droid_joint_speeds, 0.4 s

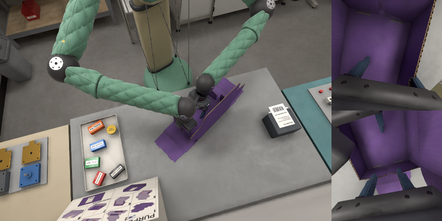R joints 63 52 -81 97 72 -79 -57, 774 -331 930, 0 0 -100, 98 20 0, 55. L joints 58 11 -85 86 59 -71 -4, 713 -218 866, 7 -25 -96, -98 -20 -2, 90. Torso joints 852. Base. Camera 1020 -512 1802, -39 16 -91, 53 84 -8

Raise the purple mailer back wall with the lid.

[0.00, 0.00, 0.00, 0.01, 0.00, 0.00, 0.01, 0.49, 0.04, 0.02, 0.04, 0.09, 0.03, -0.08, 0.04, 0.18, 0.000, 0.000, 0.000, 0.000]
